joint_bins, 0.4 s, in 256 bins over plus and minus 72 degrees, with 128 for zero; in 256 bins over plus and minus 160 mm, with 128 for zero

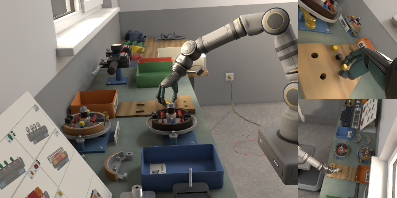R joints 55 20 33 99 31 42 -71, 518 -118 22, 5 3 -100, 90 44 6, 24, tips 13 20 104, 20 56 105, 5 57 105. Torso joints 411. Base. Camera 553 1071 463, 3 -94 -34, -100 -1 -5

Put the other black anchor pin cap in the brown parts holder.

120 124 131 122 124 135 136 70 128 130 128 128 128 128 128 128 128 128 128 128 128
